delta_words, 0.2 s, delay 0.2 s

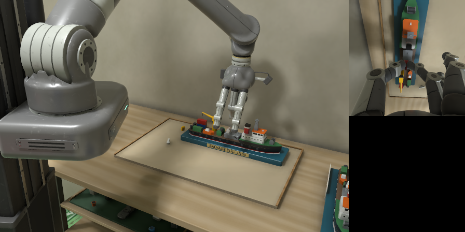R 213 439 1062, -1 100 0, -48 0 -88, 1, tips 0 -15 175, 30 97 176, 0 9 177, -30 98 175. Base. Camera 567, 0 39 92, 100 -1 0

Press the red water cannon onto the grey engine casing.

R right 9 down 26 near 8 cw 1 close 1t500518491i500500500m500474486r500500500 B500500500
